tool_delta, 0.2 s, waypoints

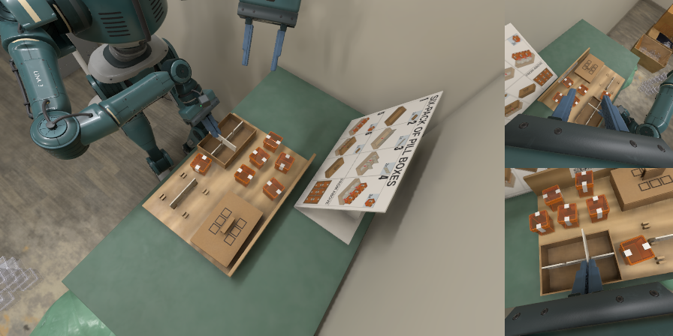R -63 659 439, 47 82 -34, -59 0 -81, 2. L 44 364 419, -11 77 -63, -98 0 17, 48. Camera 739, 7 90 44, 100 -8 0

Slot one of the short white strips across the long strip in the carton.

R497500504500501500498 L500500500
